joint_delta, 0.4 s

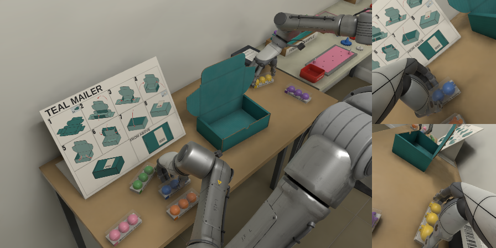R joints 58 38 -60 47 111 -65 -80, 726 -274 29, 0 0 -100, 11 99 0, 104, tips 9 -9 133, 25 112 135, 7 110 136, -12 107 131. L joints -4 50 -32 126 8 -67 55, 473 336 36, 0 1 -100, -100 -7 0, 32, tips 15 -27 134, 25 -75 135, 6 -74 135, -12 -73 131. Torso joints 804. Base. Camera -121 698 916, 61 -41 -68, -56 -83 0

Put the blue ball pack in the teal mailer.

R498514491525508508511485t499514503i500492502m500498500r500498500 L500501501503501497500485t501490498i499505499m500503499r500502499
